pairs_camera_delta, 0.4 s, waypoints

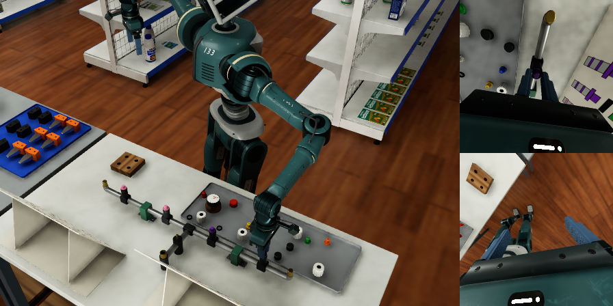R -390 -442 1914, -1 76 65, -44 -59 68, 110. L 105 306 1455, -1 77 64, -51 55 -66, 20. Base. Camera 2127, 1 -76 -65

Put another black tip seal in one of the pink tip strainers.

R: position x=+0 y=+0 z=+0 | L: position x=+0 y=-2 z=-2 rotation rx=+0.1 ry=+0.0 rz=+0.0 grip=+11 | base forward=+0 left=+0 turn_left=+0.0
